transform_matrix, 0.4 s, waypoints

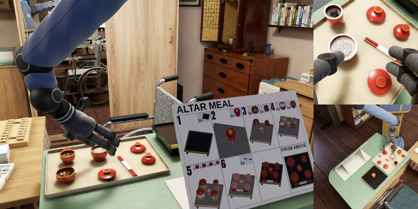R 725 -96 88, 63 -9 -77, -3 -100 9, 71, tips 0 -47 176, 15 47 178, -15 47 178. Base. Camera 117 -639 502, 83 46 -33, 48 -87 0
matrix: 0.777 -0.027 0.629 0.725 0.035 -0.996 -0.086 -0.096 0.628 0.089 -0.773 0.088; gripper: 0.071; thumb: 0.000 -0.047 0.176; index: 0.015 0.047 0.178; middle: -0.015 0.047 0.178
base: 0.000 0.000 0.000

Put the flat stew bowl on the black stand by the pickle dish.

matrix: 0.878 0.166 0.448 0.610 0.150 -0.986 0.071 -0.041 0.454 0.005 -0.891 0.080; thumb: 0.000 -0.048 0.177; index: 0.015 0.046 0.178
